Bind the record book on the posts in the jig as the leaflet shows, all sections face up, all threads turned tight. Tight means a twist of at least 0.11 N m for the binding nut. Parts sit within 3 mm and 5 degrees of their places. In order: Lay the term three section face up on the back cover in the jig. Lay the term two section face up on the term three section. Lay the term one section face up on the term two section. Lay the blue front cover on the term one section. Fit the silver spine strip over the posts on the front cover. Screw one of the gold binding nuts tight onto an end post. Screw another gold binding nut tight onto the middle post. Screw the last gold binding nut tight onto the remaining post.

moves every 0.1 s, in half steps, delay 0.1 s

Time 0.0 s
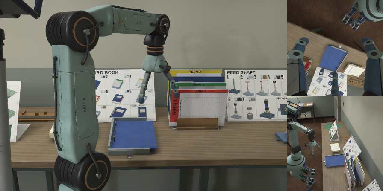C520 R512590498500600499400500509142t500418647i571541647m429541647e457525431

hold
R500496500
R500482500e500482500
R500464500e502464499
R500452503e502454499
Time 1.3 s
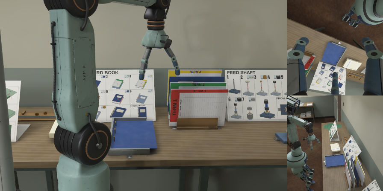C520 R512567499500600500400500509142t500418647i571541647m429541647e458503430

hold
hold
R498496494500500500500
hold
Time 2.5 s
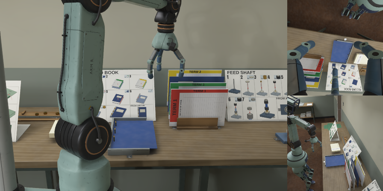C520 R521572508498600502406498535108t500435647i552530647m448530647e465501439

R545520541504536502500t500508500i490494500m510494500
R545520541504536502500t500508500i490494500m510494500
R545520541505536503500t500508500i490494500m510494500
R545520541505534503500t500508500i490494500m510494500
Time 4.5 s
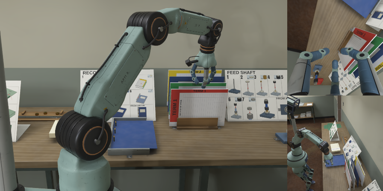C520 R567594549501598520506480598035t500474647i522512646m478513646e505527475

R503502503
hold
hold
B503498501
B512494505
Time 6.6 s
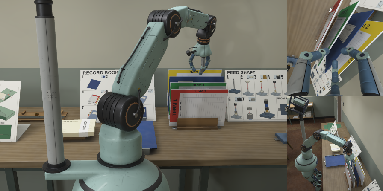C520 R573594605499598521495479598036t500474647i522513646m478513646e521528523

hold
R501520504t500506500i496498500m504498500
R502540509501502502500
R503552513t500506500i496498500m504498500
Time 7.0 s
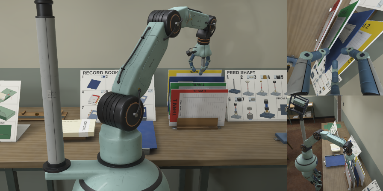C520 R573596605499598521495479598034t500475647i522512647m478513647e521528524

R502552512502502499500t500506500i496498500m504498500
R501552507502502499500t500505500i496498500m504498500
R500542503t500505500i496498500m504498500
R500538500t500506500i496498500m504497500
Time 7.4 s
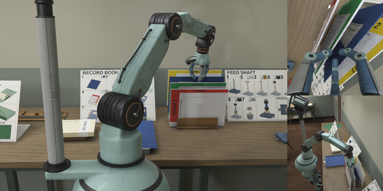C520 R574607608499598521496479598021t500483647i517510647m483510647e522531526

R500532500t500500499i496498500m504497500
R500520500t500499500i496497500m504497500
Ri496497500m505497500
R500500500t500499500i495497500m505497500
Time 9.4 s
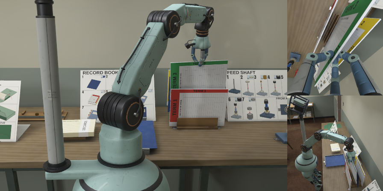C520 R572583607505598518496482598000t500488645i505503645m496503645e520528525

R456408479487520500500
R450428472485526507500
R450454466485528513500
R456482464484530519500
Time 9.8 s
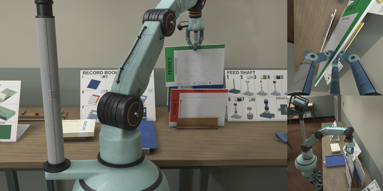C520 R564563603508599509510490599000t500488645i505502645m496503645e516527526

R462504464484530521500
R467520465483528523500
R470530465483526523500
R474538467483526523500i470483472
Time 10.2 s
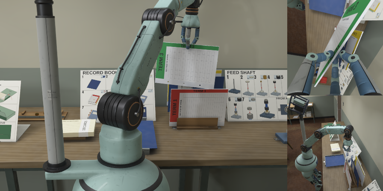C520 R555563595494600497531504595000t500488645i505502645m496503645e516527525

R476544468483526523500
R477550470483526523500
R478554471483526523500
R480556470484524524500
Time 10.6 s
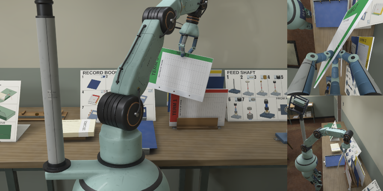C520 R549572587477596487547522585000t500488645i505502645m496503645e516525523

R480560473484524524500
R481560474483526523500
R482562476483526523500
R481564477481524524500
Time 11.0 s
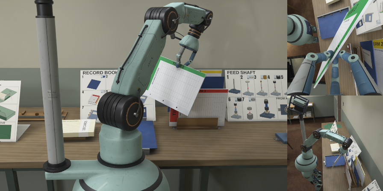C520 R544585581458589482557541571000t500488645i505502645m496503645e519525522

R480564480483524523500
R482562481483524523500
R480564480483526523500
R482564481483526523500
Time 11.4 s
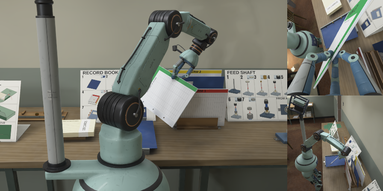C520 R539599576441578480560559553000t500487645i505502645m496503645e523529523

R482564481483524523500
R480564483483524523500
R480564483483526523500
R482564481483526523500
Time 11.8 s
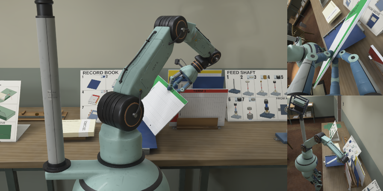C520 R534613572426565483557575533000t500487645i505502645m496503645e528534525

R482564481483524523500
R483562483483524520500
R486556483484522519500
R488542486489516515500
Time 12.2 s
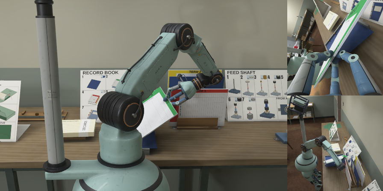C520 R529626569414550491549586512000t500487645i505502645m496503645e534541527

R491530492493512511500
R496514495497506505500
hold
hold
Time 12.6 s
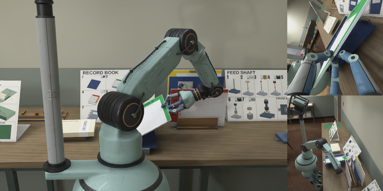C520 R527633567410543496543590502000t500487645i505502645m496503645e538545527

R500500500
hold
hold
R500498500500500503500
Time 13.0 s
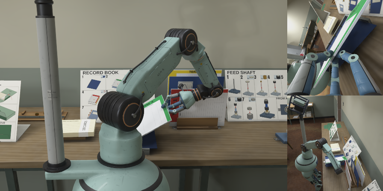C520 R527633567410543496543590502000t500487645i505502645m496503645e538545527

hold
hold
R479498497498502501500
R457496492496504501500
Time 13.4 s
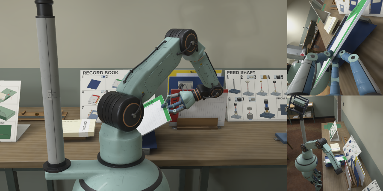C520 R527633567410542496542591502000t500487645i505502645m496503645e538545527

R444492490496506501500
R441492492496506501500
R444496495
R449500496498502501500
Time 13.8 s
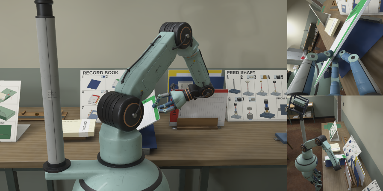C520 R515632565410543498543590497000t500487645i505502645m496503645e532539527

R458506497
R469512497
R484520500
R497522500
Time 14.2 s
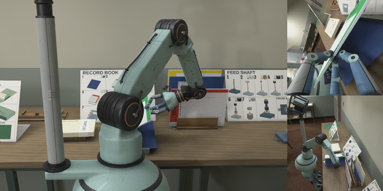C520 R506634564410543498543590497000t500487645i505502645m496503645e528536528

R510520499
R514518498
R516518500
R514516501
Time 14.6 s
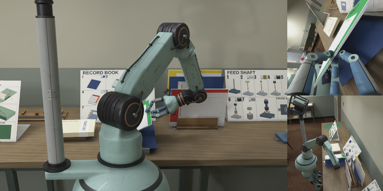C520 R508638564409542498542591497000t500487645i505502645m496503645e530540529

R514522501
R513528500
R513534500
R510538499
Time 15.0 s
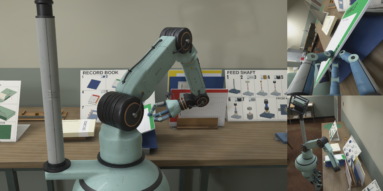C520 R511644564409542498542591497000t500488645i505502645m496503645e533544531

R504538499500500497500
R503536500
R502536499
R502536499
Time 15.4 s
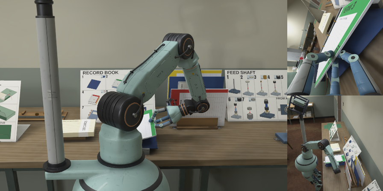C520 R512652564410543498543590497000t500488645i505503645m496503645e536550533

R500532500
R497526500
R497516500
hold
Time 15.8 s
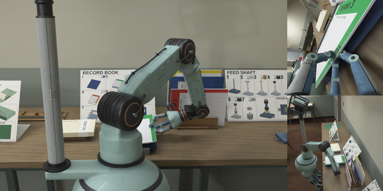C520 R512658564409542498543590497000t500489644i505503645m496504645e538556535

hold
Ri470482471
Rt500523485i470482472m529482472
Rt500515491i480488482m520487482
R499500498t500499499i500499496m499499496
R502500499t500487502i515508501m484508501
R504500499t500485503i517509502m482508502
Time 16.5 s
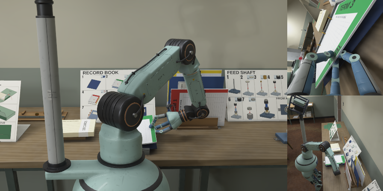C520 R512659564410543498543590497003t500487644i507505644m494505644e538556535

R517502501t500485503i516508503m483508503
R530502501t500494501i511505501m488505501
R537488500502500499500t500499500i505502500m492503500
R537468500507498496500
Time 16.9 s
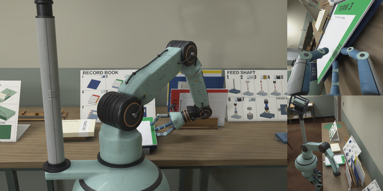C520 R517659564410543498543590497040t500472647i524514647m476515647e540558534

R534448503515492490500i499499500m498499500
R528434502521488485500t500501500i498499500m503498500
R525424505526486481500m505498500
R526420506527486480500
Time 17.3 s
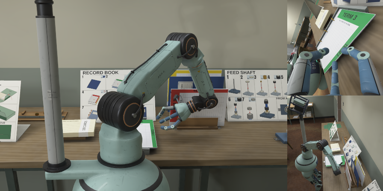C520 R524647565414551499550586511040t500474647i524514647m474514647e539549530

R527420511527486480500
R529420515527484480500
R528426518524484479500
R528432521523484478500
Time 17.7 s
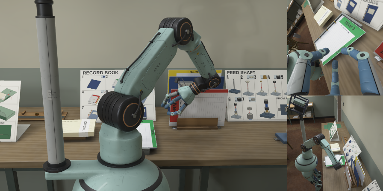C520 R530630567423563502560572534037t500474647i523513647m477513647e532535523

R528436526523482478500
R529440531523482478500
R531446537522480476500
R531452539519480476500
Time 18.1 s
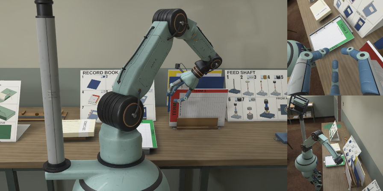C520 R537617574434575505565554554037t500474647i523513647m477513647e526527518

R532456547519480476500
R533458548519480476500
R533462551519478476500
R532464554519478476500
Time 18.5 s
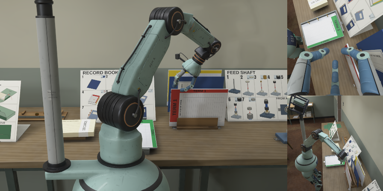C520 R545608584447585507563534570037t500474647i523513647m477513647e523525519

R535466557518478474500
R535466557516480476500
R534468558518480474500
R535468557518478474500
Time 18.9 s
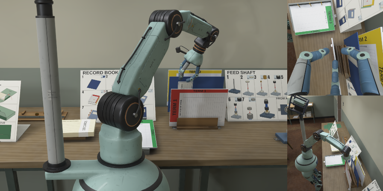C520 R553601596462592510554513583037t500474647i523513647m477513647e522528522

R535468557518478474500
R534472558519478476500
R535472557519478476500
R532476554519478476500
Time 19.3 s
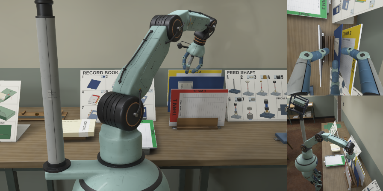C520 R560594609477596518540493591037t500474647i523513647m477513647e523532527

R532478554520478478500
R533482551520478478500
R532488547520478478500
R526492540519476479500
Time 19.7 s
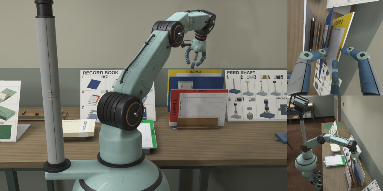C520 R568590621489595529521474594037t500474647i523513647m477513647e525538531

R523498533517476480500
R516502525516480481500
R510506515511484485500
R504504507507488489500
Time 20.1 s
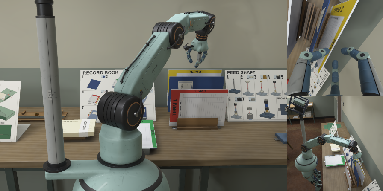C520 R572590628496592538501462592037t500474647i523513647m477513647e526540533

R501502502503494495500
hold
hold
hold
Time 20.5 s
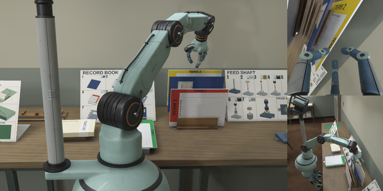C520 R573590628497591540496460591037t500474647i523513647m477513647e525538532

hold
R499518508500502500500t500506500i495497500m504497500
R500536516500504500500
R500544513t500506500m505497500
R500540506t500506500i495497500m505497500
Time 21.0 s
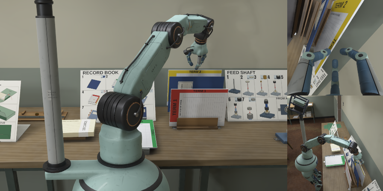C520 R573595630498592540497460592028t500479647i519511647m480511647e525539533

R501534502t500506500i495497500m505497500
R500530500t500506500i495497500m505497500
R500520500t500506500i495497500m505497500
Rt500506500i495497500m505497500
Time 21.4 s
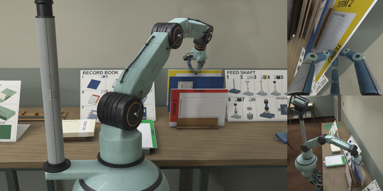C520 R573602630498592540497460591015t500486647i514508647m486508647e525540533

Rt500500499i495497500m505497500
Rt500499499i494496499m506496499
Ri494495499m507495499
Ri494496499m506496499
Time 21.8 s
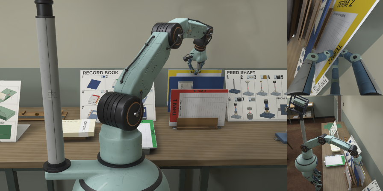C520 R573602630498592540497460591009t500486647i509506648m490506648e525540533

Rt500505498i493495496m507495496
Rt500516492i481488486m519488486
Rt500525484i471483473m529483473
Rt500528482i469481469m531481469
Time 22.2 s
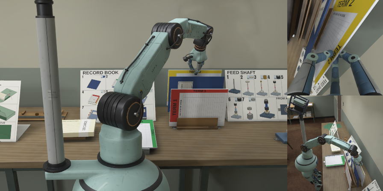C520 R573603630498592540497460592002t500487646i506504646m494504647e525540533

Rm531481470
R500494500i470481471
R500474500
R500450500
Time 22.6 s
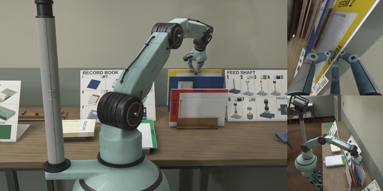C520 R573602630498592540497460592000t500488645i505504646m495504646e525540534

R500430500
R499414498
R497404497502504496500
R493402495503510495500
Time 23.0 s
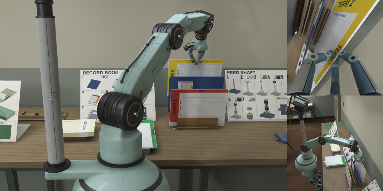C520 R573586630499592540498460592000t500488645i505504646m495504646e525541534

R484400487502516493500
R475402477500520494500
R467404465499524498500
R460410456497524503500
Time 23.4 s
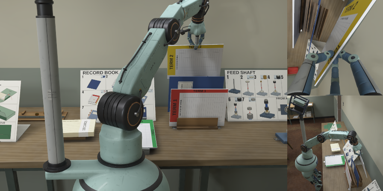C520 R569565627508591541507459591000t500488646i505503645m495503645e522536532

R453426448491526508500
R451442442485528513500
R454464442483526517500
R458486447483524520500
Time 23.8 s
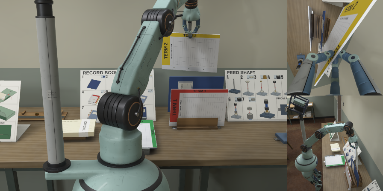C520 R559550615509594532528467590000t500488646i505503645m495503645e515527527

R463504450480524522500
R468518453478524524500
R472532458478522524500
R474540460479520525500
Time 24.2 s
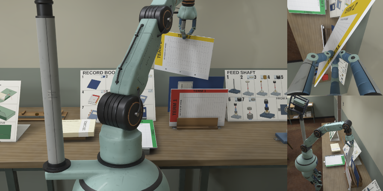C520 R552552604499598518548485586000t500488646i505503645m495503645e513524524

R476546463479520525500
R477552464479520525500
R480558467479520525500
R481558469482520526500i470483472m530483472
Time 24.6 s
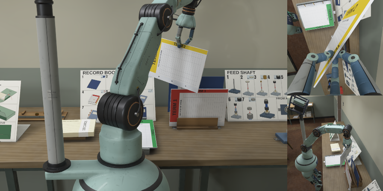C520 R546562596482598504561508579000t500488646i505502645m495502645e513522522

R481562469481520527500
R480564467481518527500
R481568469481518527500
R483568470482520526500
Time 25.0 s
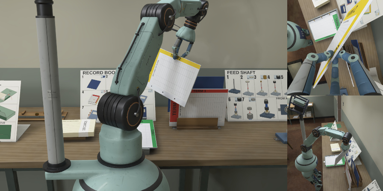C520 R541576589464593494568531566000t500488646i505502645m495503645e515522520

R481570471482520526500
R481570471482520526500
R480570470481520527500
R480572470482520528500
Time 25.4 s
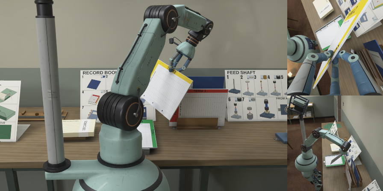C520 R536592582446583489570552550000t500488646i505502645m495503645e518524520

R480570470484520527500
R481570471484520527500
R481570471484518527500
R481572471484518527500
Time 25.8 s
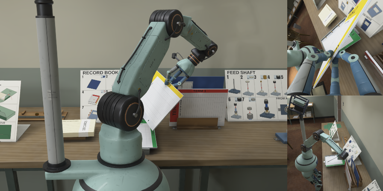C520 R531607575429569489564570532000t500487646i505502645m495503645e523528522

R478574471484520527500
R480572473482520526500
R481568474484518524500
R482562476485516523500
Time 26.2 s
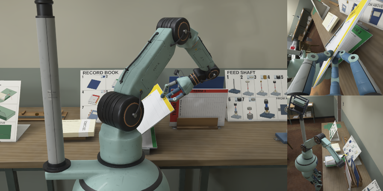C520 R526622569416553492552584513000t500487646i505503645m495503645e530535525

R486548480489514518500
R491532487492508512500
R496516493495504507500
hold
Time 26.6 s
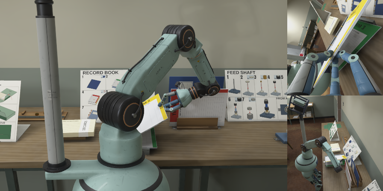C520 R523631566410543496543590502000t500487646i505503645m495503645e535542527

hold
hold
hold
R476500497498504501500
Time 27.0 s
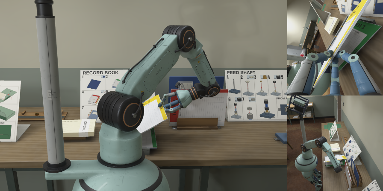C520 R523631566410543496543590502000t500487646i505503645m496503645e536542527

R455500493498506501500
R445498494498506501500
R445500494498506501500
R449504496
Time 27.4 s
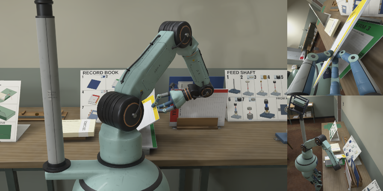C520 R514631565410543499543590499000t500487646i505503645m496503645e532538526

R456508498
R476516499
R494522500
R506522500
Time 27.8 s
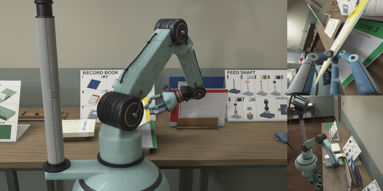C520 R506634564410543500543590499000t500487646i505503645m496503645e528536527

R510520499
R513518500
R516518500
R516520500
